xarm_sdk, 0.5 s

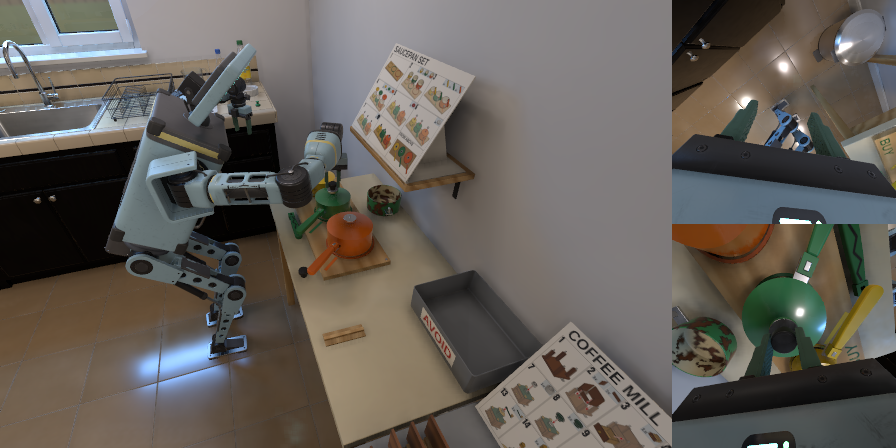R 570 -158 907, 0 0 -100, -96 27 0, 32. L 299 424 935, -1 0 -100, 66 -75 -1, 70. Base. Camera 230 -1246 1602, 24 75 -62, 95 -31 -1
right.set_servo_cartesian([570.3, -157.7, 907.0, -179.9, -0.2, -105.5])
right.set_gripper_position(244)
left.set_servo_cartesian([299.4, 424.3, 934.8, -179.4, 0.3, 41.5])
left.set_gripper_position(543)
base.move(0.0, 0.0, 0.0)

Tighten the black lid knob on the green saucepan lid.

right.set_servo_cartesian([570.2, -157.7, 905.6, -179.9, -0.2, -101.6])
right.set_gripper_position(329)
left.set_servo_cartesian([299.6, 424.3, 935.0, -179.4, 0.3, 41.5])
base.move(-0.1, 0.0, 0.0)
